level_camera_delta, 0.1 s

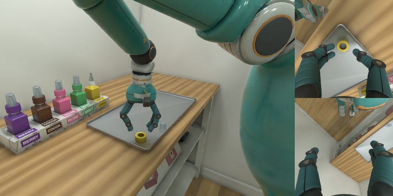R 414 9 703, 0 100 0, -95 0 -31, 126, tips 0 -75 146, 12 74 147, -12 74 147. L -12 312 506, -1 100 0, -98 -1 -18, 45, tips 0 32 145, 12 -31 147, -12 -30 147. Base. Camera 1170, 1 39 92, 100 -3 0

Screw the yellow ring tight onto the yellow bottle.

R500500500 L500515499500499500501t500499500i500500500m500500500
